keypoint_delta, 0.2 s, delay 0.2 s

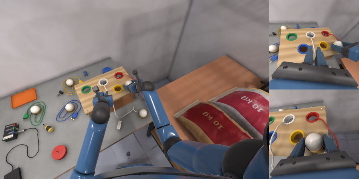R -38 721 547, -48 65 59, 78 0 63, 61. L -170 636 414, -13 54 83, 99 0 15, 14. Base. Head -8 55. Camera 1733, 0 82 57, 100 0 0

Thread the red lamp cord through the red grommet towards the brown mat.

R498471502509500507493500495 L500500500 B500500500 E500500
